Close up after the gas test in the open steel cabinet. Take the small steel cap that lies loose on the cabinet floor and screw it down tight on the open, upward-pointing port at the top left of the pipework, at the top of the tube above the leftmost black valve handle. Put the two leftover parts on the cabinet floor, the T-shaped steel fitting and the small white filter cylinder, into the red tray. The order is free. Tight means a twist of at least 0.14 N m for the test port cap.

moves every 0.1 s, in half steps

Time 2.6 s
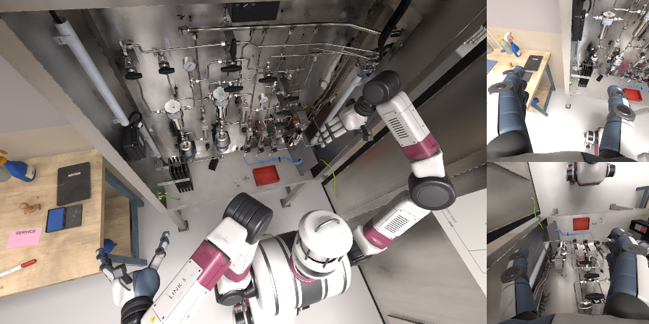C563 R606658363500600500403500475126t500425645i523574647m500574647r477574647e650635306 L450657265464550579592507539126t500576645i523426647m500426647r477426647e520635281

hold
Li500498499r500498499
Li500490495r500490495
Li500486493r500486493
Li500480489r500480489
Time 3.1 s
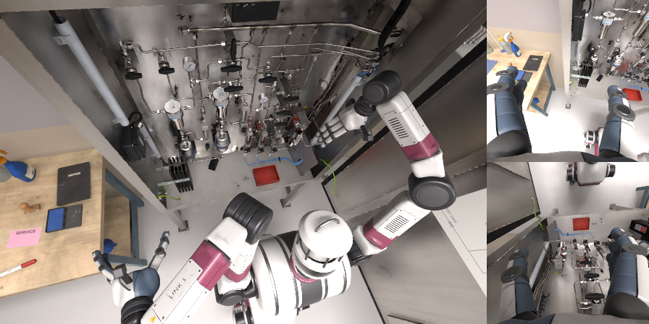C563 R606658363500600500403500475126t500425645i523574647m500574647r477574647e650635306 L450657265464550579592507539126t500576645i523416642m500426647r477416642e520635281

Li500485491r500485491
Li500487491r500487491
Li500491492r500491492
hold
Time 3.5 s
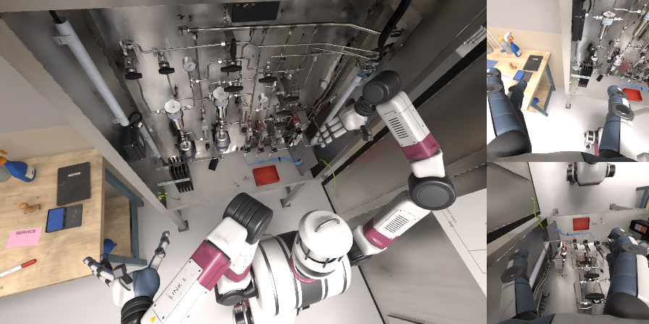C563 R606658363500600500403500475126t500425645i523574647m500574647r477574647e650635306 L450657265464550579592507539126t500576645i523400631m500426647r477400631e520635281

Lt500499500i500496497m500501500r500496497
L495522520498510499500t500491500m500509500
L487554549493524495500t500488500m500512500
L481582572491534495500t500489500m500511500
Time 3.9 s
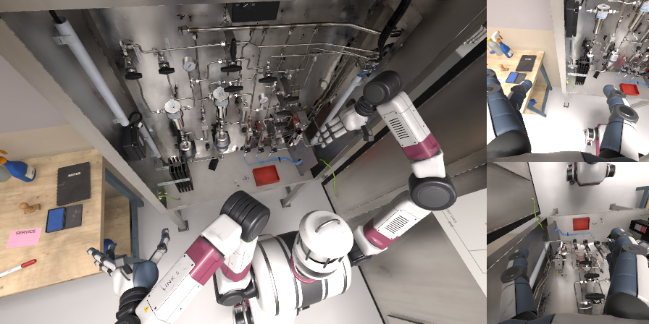C563 R606658363500600500403500475126t500425645i523574647m500574647r477574647e650635306 L449664271473553581596506528113t500567646i523397629m500436647r477397629e518636283

L482598583492538493500t500491499m500511499e476506513
L492604584494542494500t500492500m500511500e478504509
L504606580496542494500t500493500m500511500e473502503
L512610576498540493500t500494500m500512500e469502504
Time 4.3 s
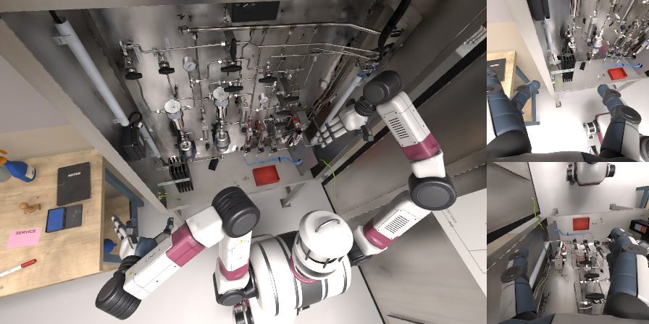C563 R606658363500600500403500475126t500425645i523574647m500574647r477574647e650635306 L448687289501557583600502498092t500558646i523397629m500449647r477397629e512637286

L518612576502540494500t500493500m500512500e459506507
L526614572504538495500t500493499m500512500e456504500
L533614569506536494500t500492499m500512500e447510507
L541610565510534495500t500491500m500512500
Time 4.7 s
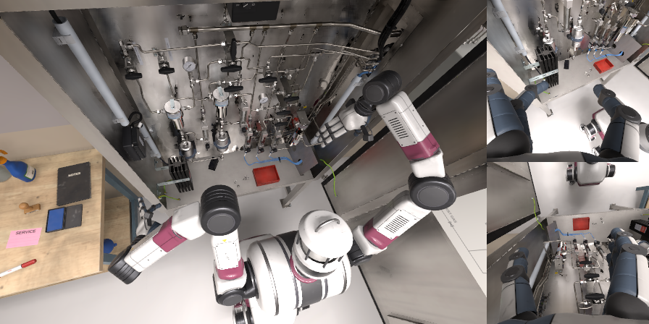C563 R606658363500600500403500475126t500425645i523574647m500574647r477574647e650635306 L455710304526552581596498471070t500551645i523397629m500463647r477397629e503639287

L547612561512532496500t500491500m500512500
L554612559516528497500t500490500m500505500e434536526
L563608558518526496500t500491500m500505500e427532511
L570604554520522496500t500489500m500504500e426540517
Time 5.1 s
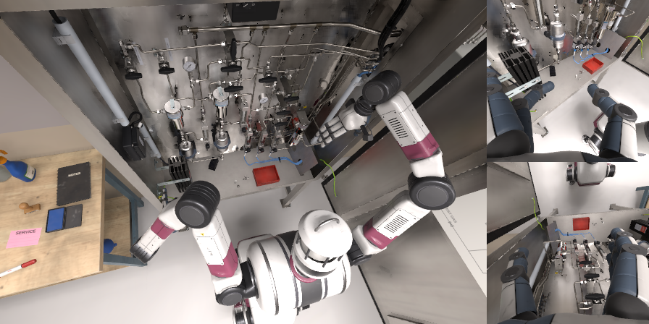C563 R606658363500600500403500475126t500425645i523574647m500574647r477574647e650635306 L467733316544541580587500451052t500541645i523397629m500471647r477397629e488646292

L575602551522518499500t500488500
L579600553523514502500t500489500
L583596554523508502500t500492498i500501501m500514496r500501501
L587592553525502502500t500497500i500501500m500501500r500501500
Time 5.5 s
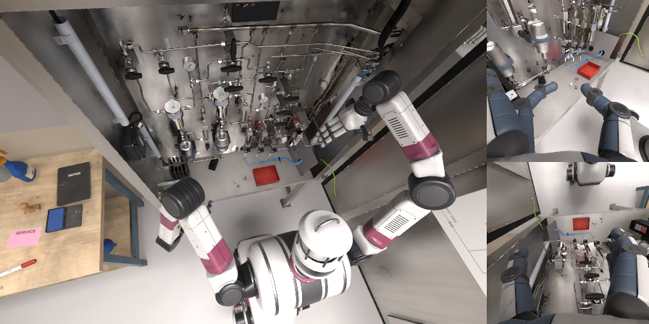C563 R606659363500600500403500475126t500425645i523574647m500574647r477574647e650635306 L485753328551528581583509445033t500530645i523397629m500479645r477397629e475660300

L591586555524496504500t500493499i500501501m500508498r500501501e475600559
Re499500502 L591582561523490508500t500499501i500500499m500493502r500500499e494604561
L593580568519482511500i500497497r500497497e509602560
L588574575513472513500i500497497r500497497e529592557
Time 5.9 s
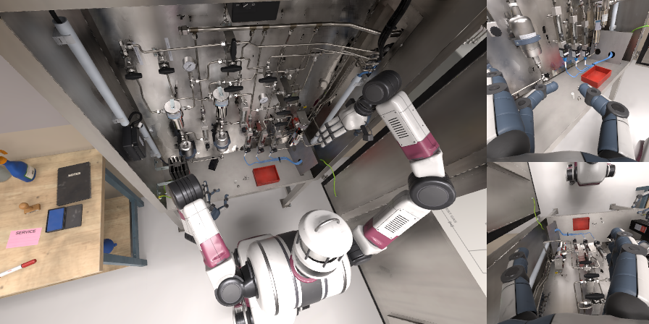C563 R606658363500600500403500475126t500425645i523574647m500574647r477574647e650635306 L501768339545517588586520452033t500527645i523400632m500477646r477400632e472682312

L584570582506462515500
L573568589492454516500i500496496m500499500r500496496
L557566592476448513500
L540560581464448507500
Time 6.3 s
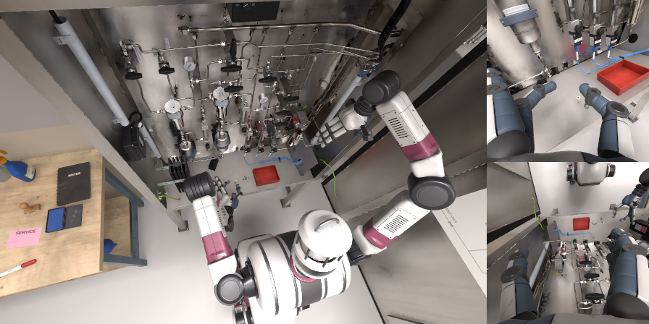C563 R606658363500600500403500475126t500425645i523574647m500574647r477574647e650635306 L517784360509527596594528483037t500528645i523400631m500474647r477400631e482695321

L526552566454452497500e543480511
L518544551450458487500e537462502
L514536539448464480500
L515528529447468471500
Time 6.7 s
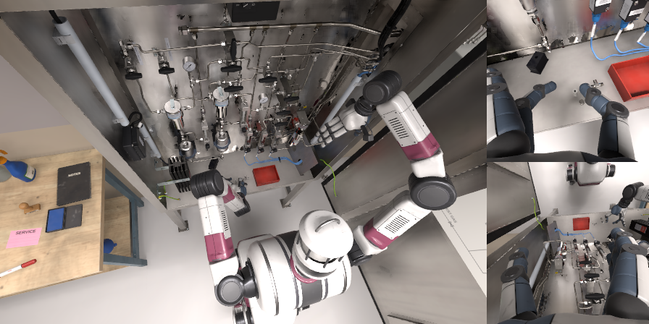C563 R606658363500600500403500475126t500425645i523574647m500574647r477574647e650635306 L520794370488560579599516503037t500528645i523400631m500474647r477400631e489690322

L518520521449472463500
L516510514464482469500
L509504505482494483500
hold
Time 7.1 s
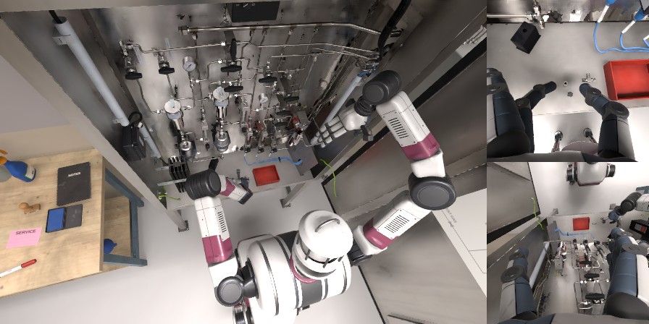C563 R606658363500600500403500475126t500425645i523574647m500574647r477574647e650635306 L523796372492577564599500512037t500528645i523400631m500474647r477400631e486685320

hold
hold
L500504500t500499500m500501500
L497528503500506500500
L493552508500512500500
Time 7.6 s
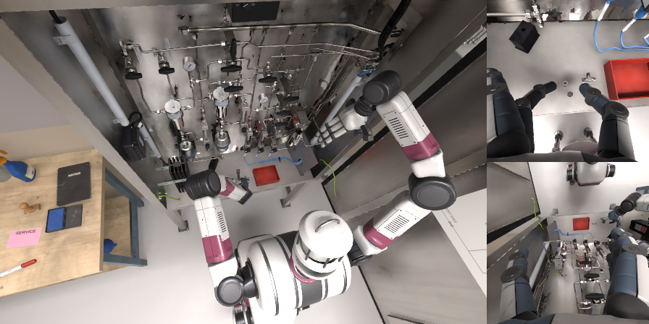C563 R606658363500600500403500475126t500425645i523574647m500574647r477574647e650635306 L523798372493577564599500511036t500528645i523400631m500474647r477400631e486686320

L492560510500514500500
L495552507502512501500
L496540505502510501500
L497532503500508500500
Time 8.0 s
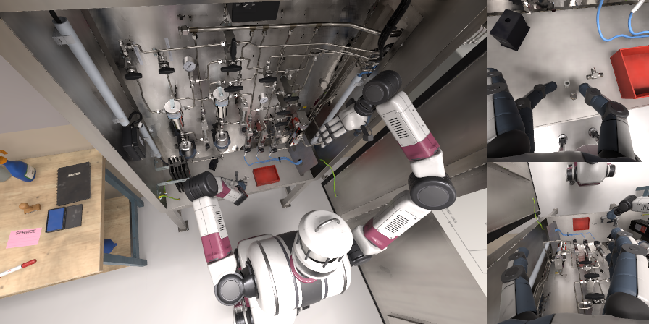C563 R606658363500600500403500475126t500425645i523574647m500574647r477574647e650635306 L522809373499576565600500502035t500527645i523400631m500475647r477400631e483697322

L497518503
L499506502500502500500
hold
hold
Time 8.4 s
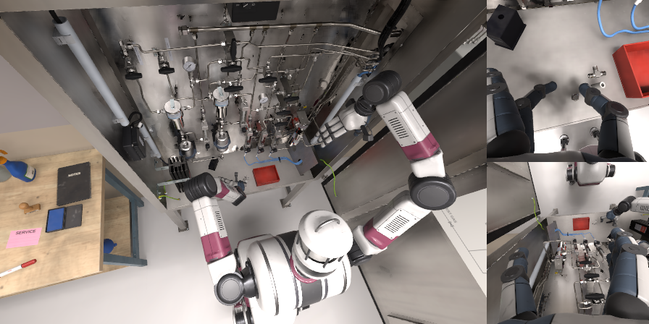C563 R606658363500600500403500475126t500425645i523574647m500574647r477574647e650635306 L521811374500576564600500500035t500527645i523400631m500475647r477400631e483699322

hold
hold
L525500502483494500500t500503500m500497500
L551502507466488499500t500509500m500490500
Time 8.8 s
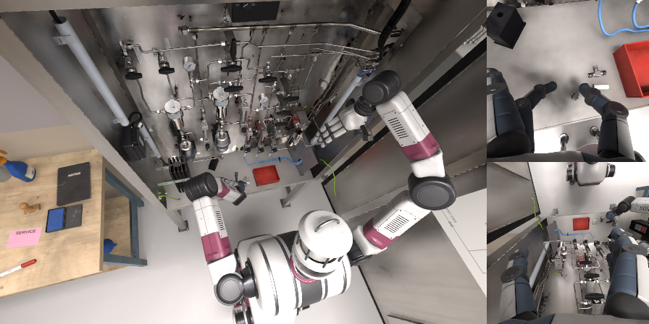C563 R606658363500600500403500475126t500425645i523574647m500574647r477574647e650635306 L523812374499579561600500501036t500528645i523400631m500474647r477400631e486697323

L564500510463486498500
L561500506463486498500
L551502507466488499500e622468502
L545506511473490497500m500499500e569500503
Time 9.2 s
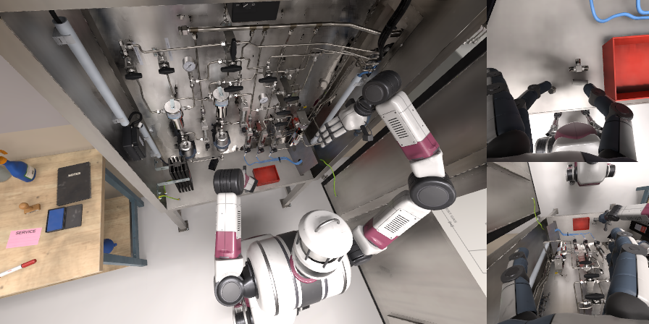C563 R606658363500600500403500475126t500425645i523574647m500574647r477574647e650635306 L535812375495592539599501510052t500535645i523400631m500465647r477400631e511689325

L532518507482494498500
L514526503490496499500
L502520501
hold
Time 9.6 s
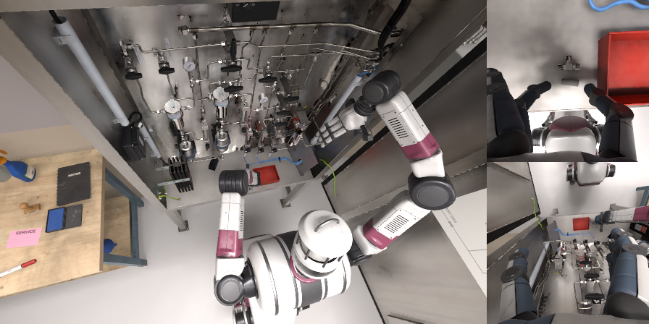C563 R606659363500600500403500475126t500425645i523574647m500574647r477574647e650635306 L539816376495595530599500514053t500536645i523400631m500465647r477400631e514694326

hold
hold
hold
hold
Le482508502
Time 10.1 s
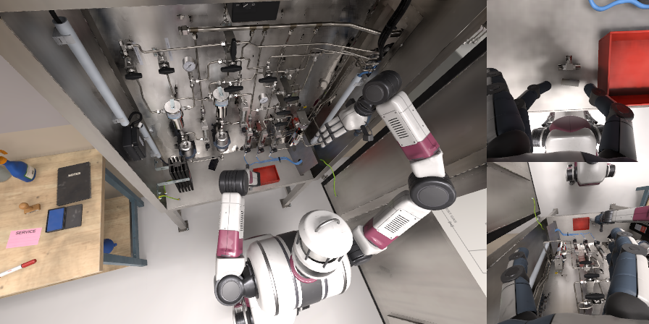C563 R606658363500600500403500475126t500425645i523574647m500574647r477574647e650635306 L539816376495595531599500514053t500536645i523400631m500465647r477400631e514694326

Le453520503
L500502500e429538503
Le420548500
Le423556497
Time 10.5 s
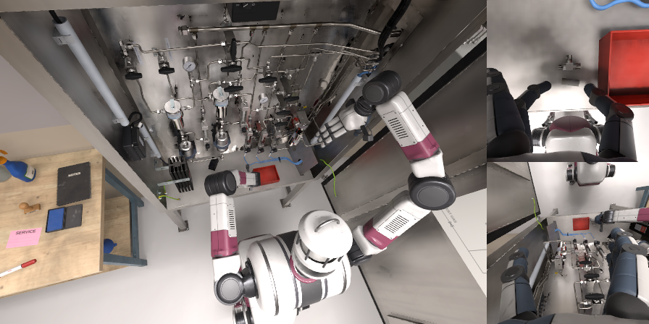C563 R606659363500600500403500475126t500425645i523574647m500574647r477574647e650635306 L539817376495595530599501514053t500536645i523400631m500465647r477400631e501700327

Le429560492
L500500500e434566488
Le440570484
Lt500497500i500498498m500503500r500498498e450572480
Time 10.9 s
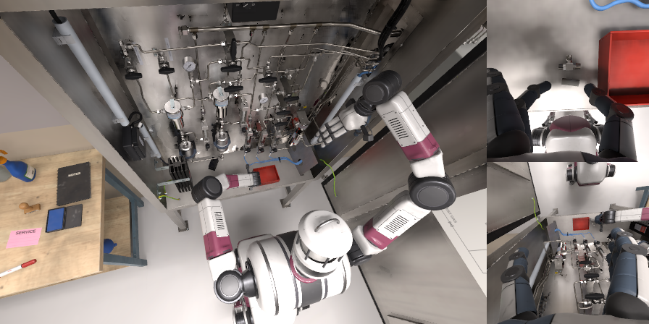C563 R606658363500600500403500475126t500425645i523574647m500574647r477574647e650635306 L539816376495595530599501514053t500536645i523400631m500465647r477400631e487714325

L503508503501506498500t500495500m500505500e469556485
L506516506501512498500t500495500m500505500e491532495
L506520506t500494500m500505500e504518499
L503518503500504500500t500494500i500497497m500505500r500497497
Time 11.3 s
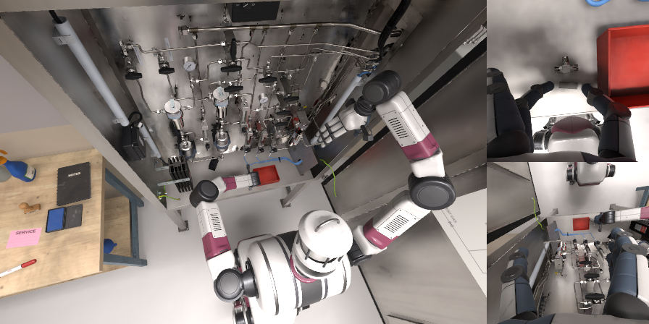C563 R606658363500600500403500475126t500425645i523574647m500574647r477574647e650635306 L540820377497595530600500509043t500531645i523401632m500471647r477401632e484722323

Lt500494500m500506500
L500504500t500494500m500506500
Lt500494500m500506500
Lt500494500m500506500
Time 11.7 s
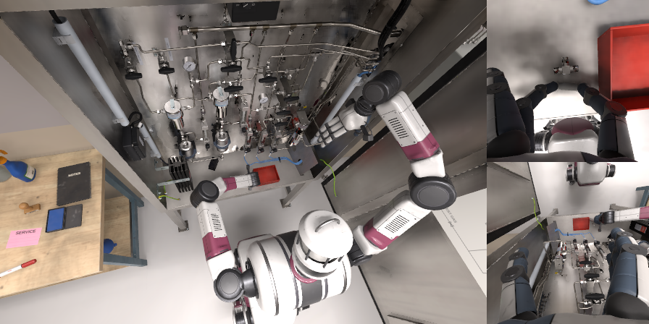C563 R606659363500600500403500475126t500425645i523574647m500574647r477574647e650635306 L540821377497595530600500508030t500524645i523401633m500477647r477401633e484723323

Lt500494500m500506500
Lt500496499m500506498
L500484500t500493497i500499499m500512496r500499499
L500462500t500489496i500503502m500518493r500503502
L509436505500504500500t500489496i500505504m500515495r500505504
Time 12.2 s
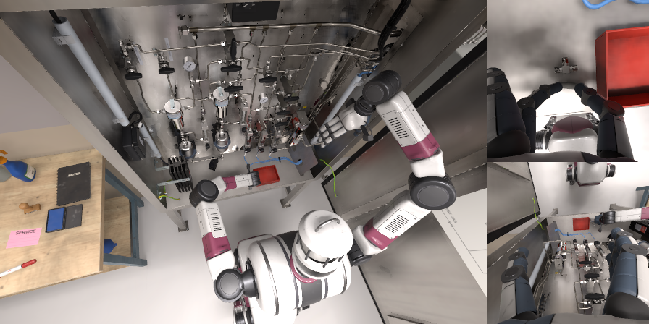C563 R606659363500600500403500475126t500425645i523574647m500574647r477574647e650635306 L540817377498595530600500508014t500518644i523403634m500487644r477403634e484720323

L522420516501508503500t500491498i500505504m500510497r500505504
L551438537500520506500t500503502i500496497m500493504r500496497
L580472555501534511500t500501503i500489491m500495505r500489491
L572494548501530509500t500501502m500496504
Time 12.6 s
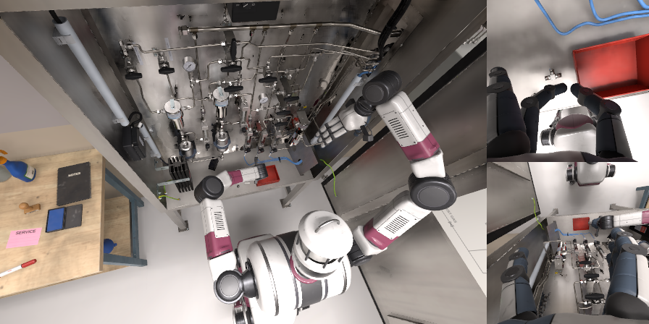C563 R606658363500600500403500475126t500425645i523574647m500574647r477574647e650635306 L550805384498595531600504494007t500514644i523404635m500490645r477404635e492714326

L535500523501514504500t500498502m500501502
Lt500496501m500504501
Lt500496500m500505500
Lt500495500m500506500
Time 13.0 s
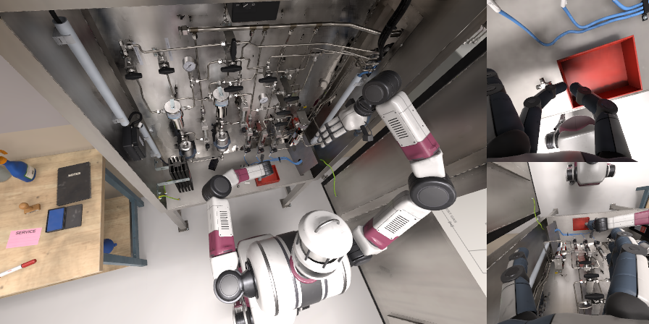C563 R606658362500600500403500475126t500425645i523574647m500574647r477574647e650635306 L554805387498595531599506488002t500512645i523397629m500492647r477397629e497715327

L500500500t500502500m500496500
L488502492497496497500t500512500m500486500
L474504483496490494500t500520500m500478500
L464506475492484493500t500520500m500480500
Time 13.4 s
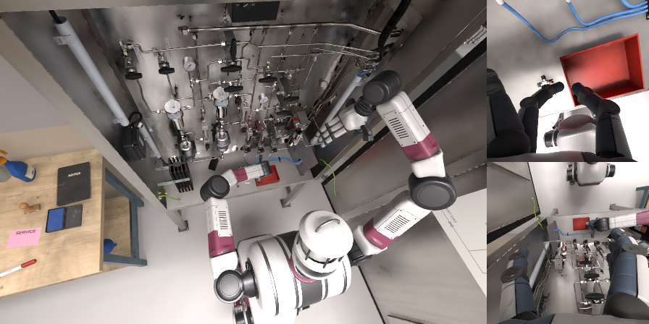C563 R606658363500600500403500475126t500425645i523574647m500574647r477574647e650635306 L551805385499595530600504491018t500519645i523397629m500483647r477397629e494715326

L459508471491482490500m500486500
L455512470489480490500
L455516470491480490500
L465522477492484493500
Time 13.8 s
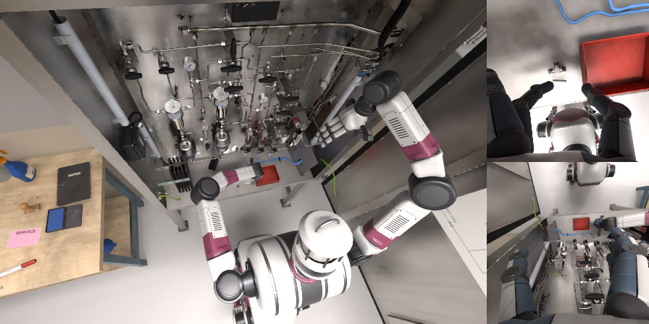C563 R606658363500600500403500475126t500425645i523574647m500574647r477574647e650635306 L543808379502597524600497505045t500532645i523397629m500469647r477397629e484715323

L477530486493490495500
L487532494
L494530498
L497526501
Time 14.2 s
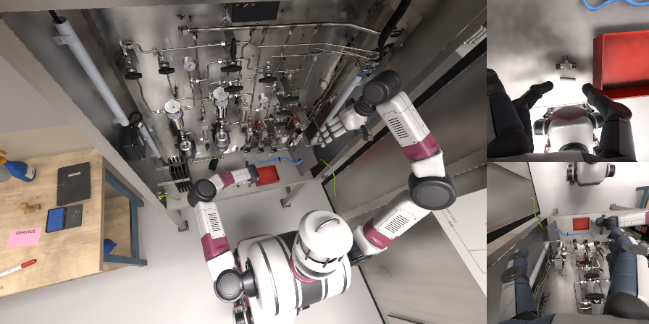C563 R606658363500600500403500475126t500425645i523574647m500574647r477574647e650635306 L539814377503598521599495509046t500533645i523397629m500469647r477397629e482719322

L499522502
L501514503
hold
L500500500
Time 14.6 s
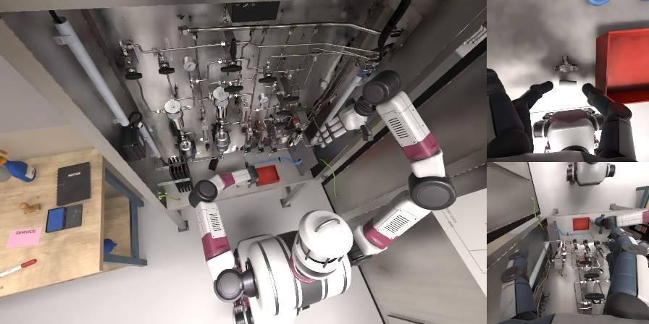C563 R606658363500600500403500475126t500425645i523574647m500574647r477574647e650635306 L539817378503598521599495509046t500533645i523397629m500469647r477397629e483721322

hold
hold
L500510500501502498500t500496500m500504500
L503520499503504499500t500494500m500506500
L501522498
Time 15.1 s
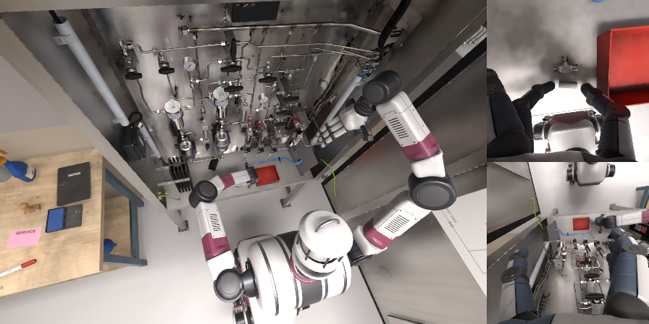C563 R606658363500600500403500475126t500425645i523574647m500574647r477574647e650635306 L540819377504598522600494507039t500529645i523397629m500473647r477397629e483722322

L500518500500502500500t500494500m500506500
L499510502t500494500m500506500
Lt500494500m500506500
Lt500494500m500505500
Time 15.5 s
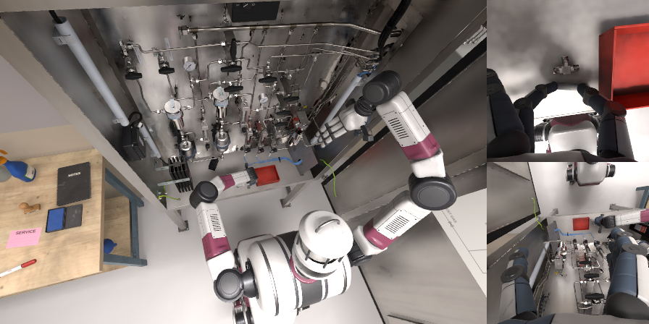C563 R606658363500600500403500475126t500425645i523574647m500574647r477574647e650635306 L539821378504598521600495507029t500524646i523397629m500477647r477397629e484724322

Lt500498499m500503499
Lt500494498i500502502m500510497r500502502
Lt500491496i500506505m500516494r500506505
L502498501t500489496i500508507m500517494r500508507
L503490499i500507506m500517495r500507506
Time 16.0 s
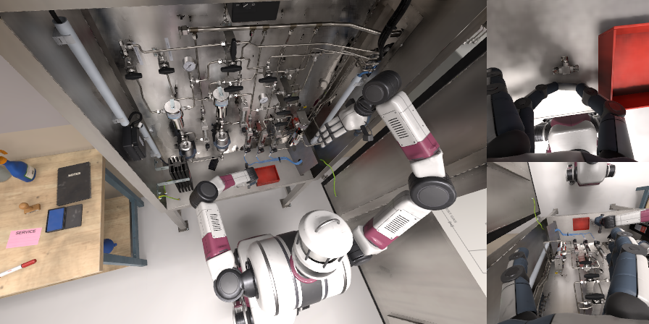C563 R606659363500600500403500475126t500425645i523574647m500574647r477574647e650635306 L540820378504598521600494507025t500522644i523403634m500479646r477403634e484724322

L500482500t500492498i500506505m500514496r500506505
L498480499i500506504r500506504
L500466500t500497499i500505504m500503499r500505504
L504452501t500498499i500503502m500500501r500503502
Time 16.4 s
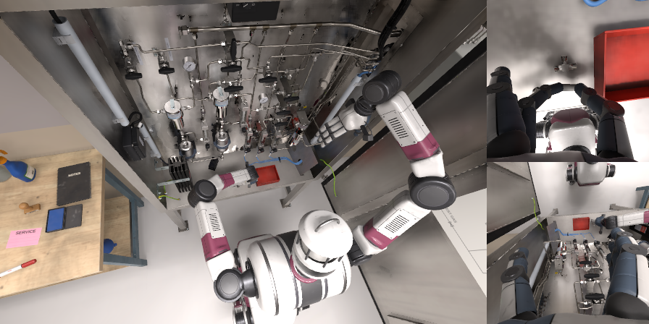C563 R606658363500600500403500475126t500425645i523574647m500574647r477574647e650635306 L540815378504598521600494507017t500520644i523410639m500485644r477410639e482720322

L519440513503508503500i500503502r500503502
L540440526506516508500t500496500i500501500m500503500r500501500
L565460546509526511500t500497500m500505499
L582486558512532515500i500501500r500501500
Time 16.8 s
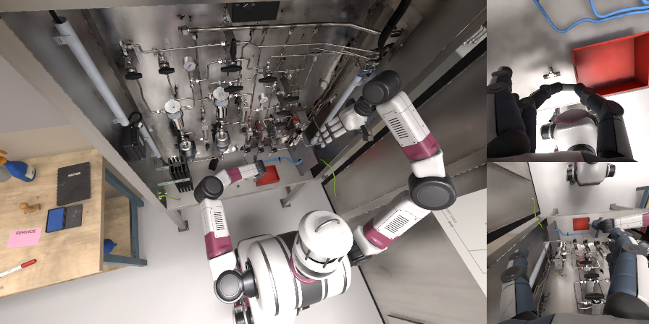C563 R606658363500600500403500475126t500425645i523574647m500574647r477574647e650635306 L549805385501597526600500493017t500519645i523412640m500485645r477412640e489714325

L587508560514536515500t500496499i500503502m500506498r500503502
L578518555514534515500t500494498i500505503m500507497r500505503
L553534537509522510500t500493498i500506503m500508497r500506503
L527550520t500492497m500509496
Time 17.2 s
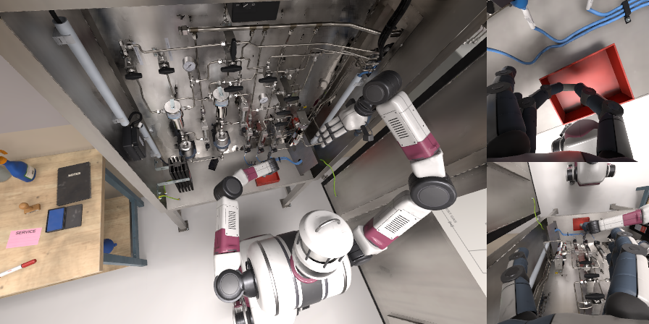C563 R606658363500600500403500475126t500425645i523574647m500574647r477574647e650635306 L563810394498595532596510474016t500519645i523417643m500486645r477417643e508720328

L510552508t500490497i500504502m500510497r500504502
L503544503t500489496i500504502m500512496r500504502
L500532500t500491497i500504502m500509497r500504502
L498524499
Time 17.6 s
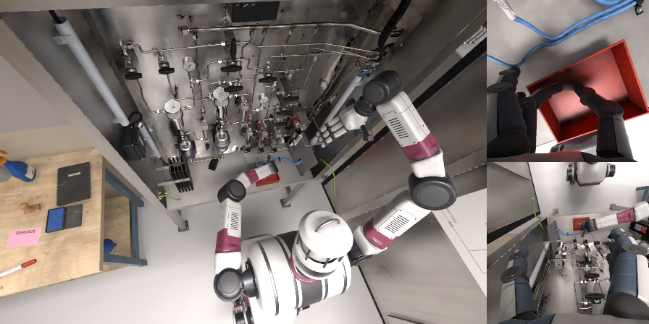C563 R606658363500600500403500475126t500425645i523574647m500574647r477574647e650635306 L564818395499594533596510474016t500519645i523421645m500485645r477421645e513727327

L500514500t500493498m500507498
Lt500493497m500508497
Lt500492497m500511496
Lt500492497m500514495
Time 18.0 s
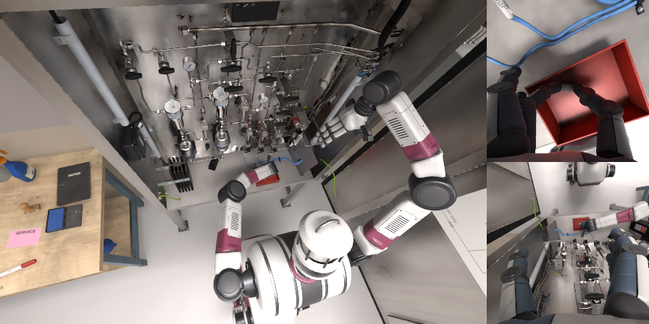C563 R606658363500600500403500475126t500425645i523574647m500574647r477574647e650635306 L564818395499594533596510474017t500518644i523422645m500484645r477422645e513727327

Lm500515494
Lt500496499m500508498
Lt500499500m500500501
L498504499t500502500m500498500
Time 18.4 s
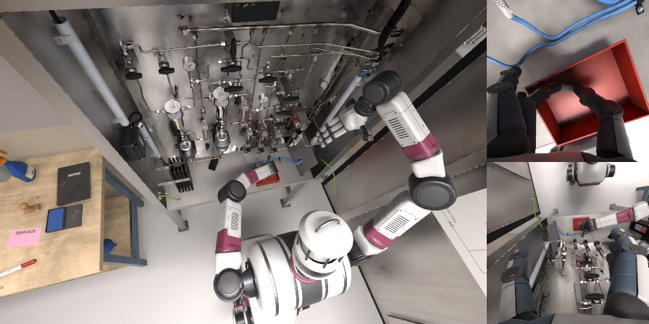C563 R606658363500600500403500475126t500425645i523574647m500574647r477574647e650635306 L564818395499594533596510474018t500518644i523422645m500482646r477422645e513727327

Lt500503500m500498500
Lt500505500m500497499
Lt500511501i500493497m500492500r500493497
Lt500521501i500486492m500485500r500486492
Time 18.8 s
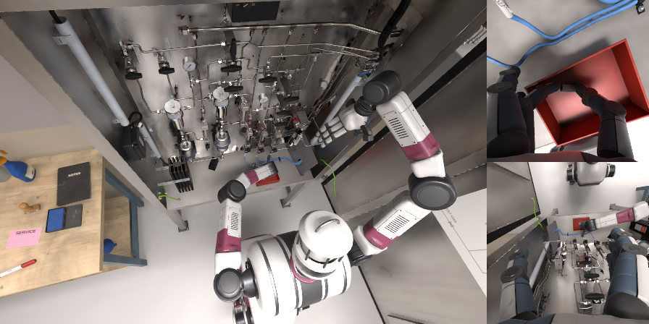C563 R606658363500600500403500475126t500425645i523574647m500574647r477574647e650635306 L564819395499594533596510474029t500523644i523419644m500477646r477419644e513727327

Lt500522501i500485491m500487501r500485491
Lt500520500i500487491r500487491
L500500500t500506500i500488491m500496500r500488491
Lt500498500i500491493m500498500r500491493
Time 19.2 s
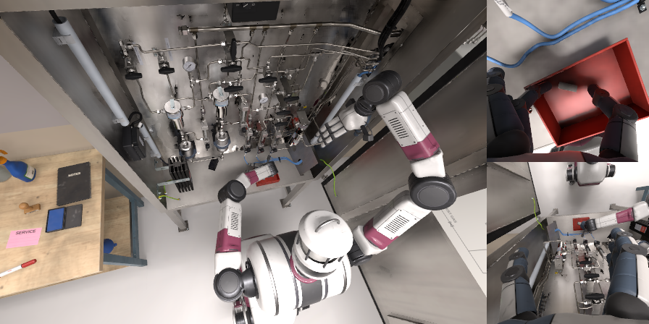C563 R606658363500600500403500475126t500425645i523574647m500574647r477574647e650635306 L564819395499594533596510474058t500542645i523402633m500466646r477402633e513728327

Li500494495r500494495
Li500497497r500497497
hold
L500498500i500499499r500499499
Lt500499500
